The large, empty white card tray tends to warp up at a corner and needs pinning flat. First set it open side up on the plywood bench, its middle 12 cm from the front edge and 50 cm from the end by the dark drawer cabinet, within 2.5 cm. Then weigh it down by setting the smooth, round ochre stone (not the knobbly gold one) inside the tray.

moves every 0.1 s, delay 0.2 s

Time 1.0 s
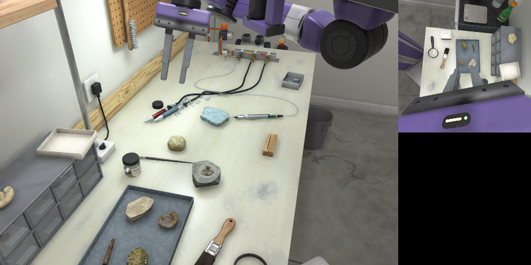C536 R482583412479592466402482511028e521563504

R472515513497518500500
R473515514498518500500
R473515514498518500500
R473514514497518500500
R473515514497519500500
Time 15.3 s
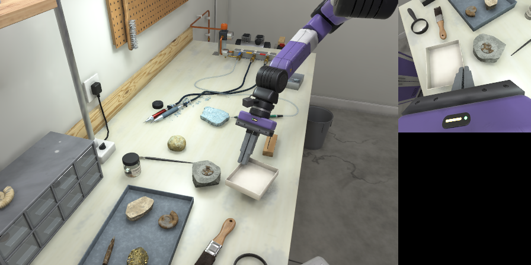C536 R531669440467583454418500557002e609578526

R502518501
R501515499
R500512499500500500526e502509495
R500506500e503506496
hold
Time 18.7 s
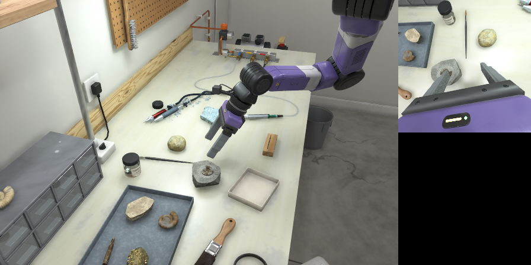C536 R504665458450587498503504600089e615618492

R493500506500509499500e466471546
R492498506501509499500e457462552
R488498507500512499500e453468539
R484499510500516499500e459484518
R483499511500518499500e467500501
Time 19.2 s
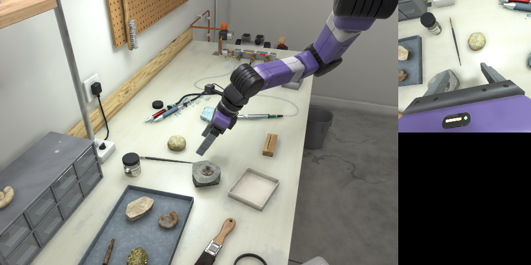C536 R499665462453588508521503598089e601609507

R484499511500519499500e474508491
R485499512500519498500e476511487
R484499511500519498500e475511486
R484500511500519498500e471504492
R485499511501518499500e467494499
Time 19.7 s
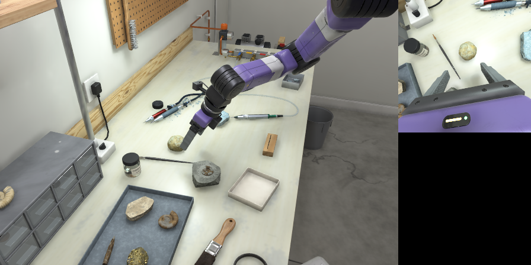C536 R489665469462589524557502582089e581609506

R485498511501517499500e467490501
R486499510500516499500e470490500
R490499507500513499500e477492500
R494498505500508499500e485493500
R498498502500504500500e492496501
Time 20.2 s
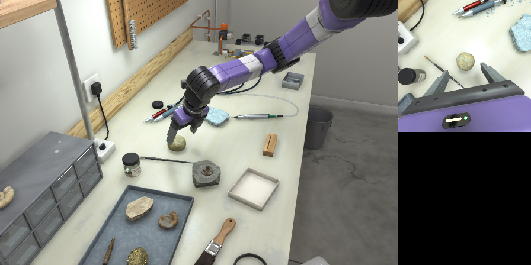C536 R481666474473590534578500562089e567606506

Re498499501
hold
hold
R499504503e499497502
R498510506e498492505
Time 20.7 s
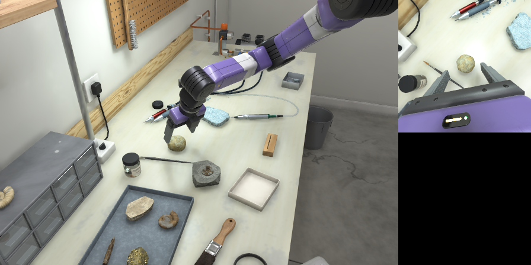C536 R480665475475590535582500558089e562604506

R496518510500499500500e494486509
R496523513e492483511
R496521512e494489507
R497516508
R497512506
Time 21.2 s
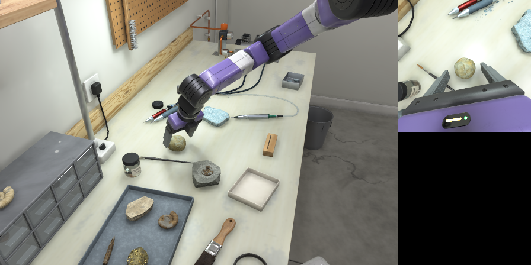C536 R478675481475590536581500558089e559598510

R498509505
R499505502
hold
hold
R501498500500500500460
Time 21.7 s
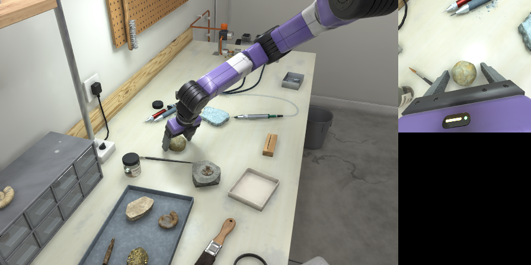C536 R477680483475590535581500559089e560599509

R501498500500500500460
R501498500500500500460
R501499499500500500460
R500499500500500500460
R500499500500500500490
R500499500500500500490
R501499500500500500490
hold
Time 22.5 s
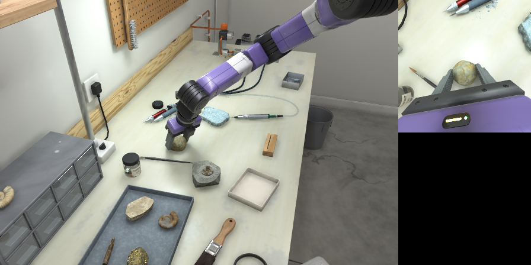C536 R477680483475590535581500559062e560599510

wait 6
R501499499
hold
hold
R501493499
R501485499
R502472499
R505462496
R511465490501499500500e498485510
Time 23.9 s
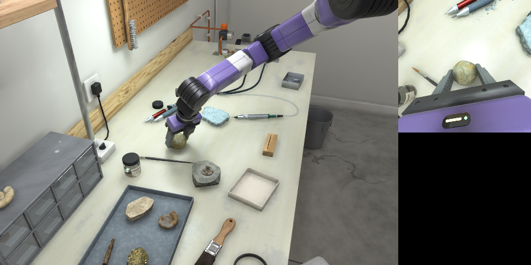C536 R477676482475590535581500559062e560598510

R520475482501498500500e495481511
R529486473500498500500e492481509
R536495467500498500500e493488505
R539499465500497500500e490492501
R540499464500497499500e485492498
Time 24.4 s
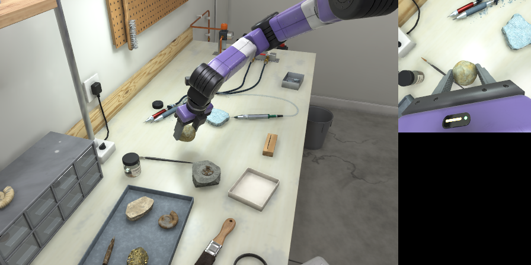C536 R490663471473590535579500561062e557589516

R540499464500497499500e476489494
R539499464500497499500e469488490
R539500465500497500500e466493484
R540500465500497500500e470503478
R539499464500497499500e471510472
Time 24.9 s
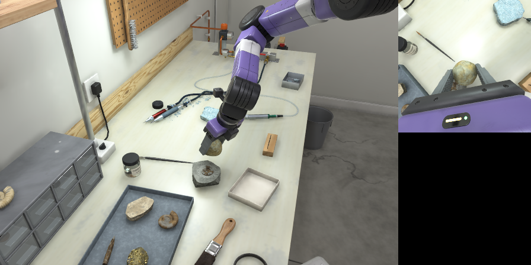C536 R509664453471590533576500566062e548585513

R539499464500497499500e472515467
R539500465500497500500e473518461
R537501466500497500500e477521458
R531507472e488523464
R523514480500498499500
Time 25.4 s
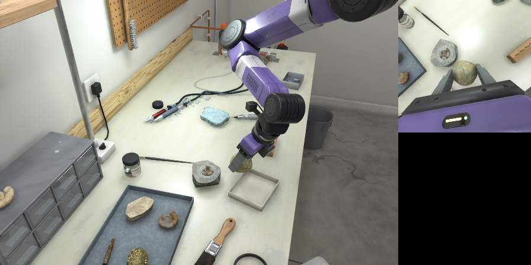C536 R530664434469590531571500570062e532590497

R513516489
R505513496
R502506499
hold
hold
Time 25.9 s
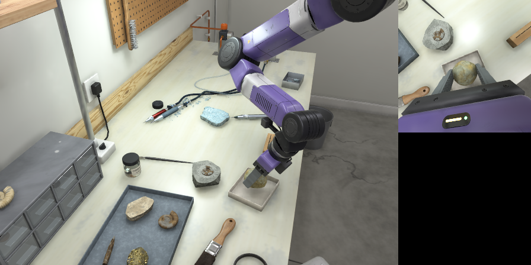C536 R538672427469590531570499572062e529599485

hold
R500502500
R500507500
R500510500
R500512500500501501500
R501511500
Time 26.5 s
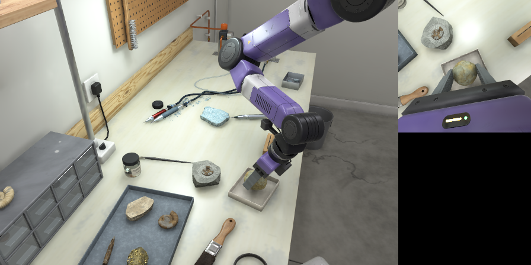C536 R538674427469590530570499572062e530600485

R501507501
R500503500
hold
hold
hold
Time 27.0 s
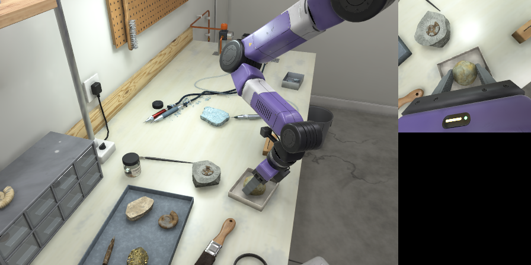C536 R538679427469590531570500571062e531601484

R501499500500500500514
hold
hold
hold
R500496500
R500490500
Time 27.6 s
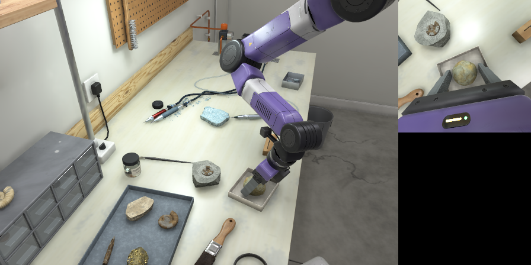C536 R538679427469590530570500571076e531601485

R500480499
R499467498e492493499
R496460496e479483491
R492460491e464472480
R491466489e464470477
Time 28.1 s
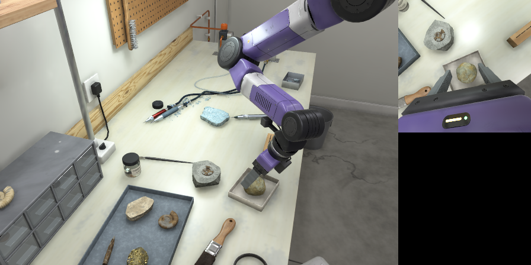C536 R537668426469590530570500571076e529599485

R493477492e477479483
R496487496e489488491
R499495498e496496496
Re499499498
hold
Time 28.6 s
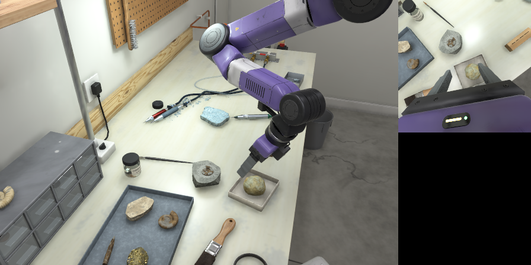C536 R534655422469590530570500571076e515587477

hold
hold
hold
hold
hold
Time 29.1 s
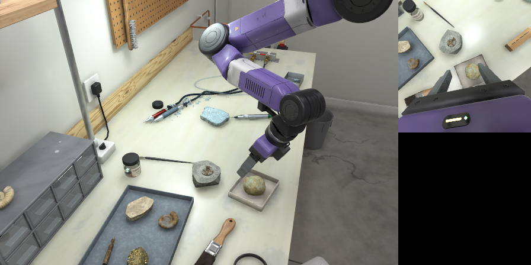C536 R534656422469590531570500571076e515587476

hold
hold
hold
hold
hold
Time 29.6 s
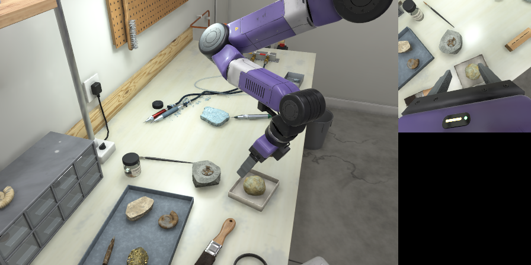C536 R534656422469590531570500571076e515587476

done
